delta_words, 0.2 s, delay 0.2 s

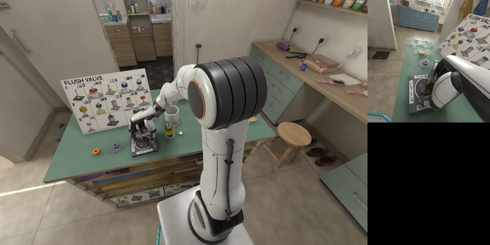R -214 604 420, -9 93 -36, -97 -1 23, 43, tips 21 22 177, 21 111 178, 9 62 105, -14 57 94, -31 55 85. Camera 647, 0 75 67, 100 0 0

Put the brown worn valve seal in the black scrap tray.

R down 1 away 1 tipaway 0 close 25t500511500i500488500m500500500r500500500l500500500
